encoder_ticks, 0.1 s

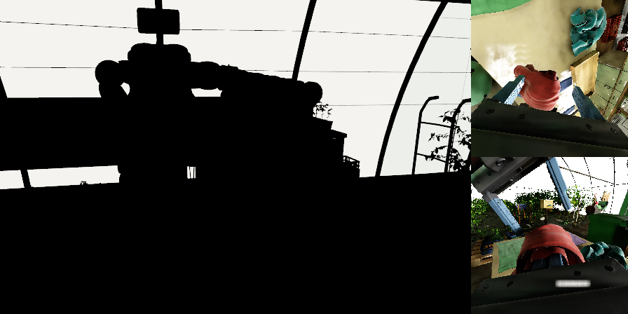R joints 1 -5 -26 118 49 -45 121, 635 183 990, 53 85 0, 82 -51 26, 4. L joints 70 65 -79 134 60 -66 -50, 633 218 1034, 42 -27 -86, 73 -46 50, 95. Torso joints 755. Base. Camera 1862 -8 1282, -95 22 -23, 22 98 1
2055,1988,1754,3394,2602,1538,3422,4,2847,2791,1146,3574,2731,1295,1475,95,755,0,0,2048

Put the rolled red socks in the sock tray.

2054,1988,1754,3394,2602,1538,3422,0,2823,2789,1142,3570,2680,1329,1488,95,755,0,0,2048
